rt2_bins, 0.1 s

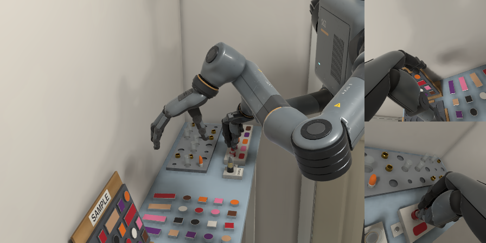R 333 -290 54, 0 1 -100, 40 -92 -1, 0, tips 17 38 123, 24 53 124, 6 58 125, -14 43 57. L 514 75 274, 0 0 -100, -100 0 0, 96, tips 17 13 122, 29 -106 123, 6 -107 125, -18 -107 121. Base. Camera 552 1168 821, -4 -91 -42, -100 6 -4

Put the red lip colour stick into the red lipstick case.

0 128 128 128 128 128 128 250 128 128 128 128 128 128 128 128 128 128 128 128 128 128 128 128 128 128 0 128 128 128 128 128 128 128 128 128 128 128 128 128 128 128
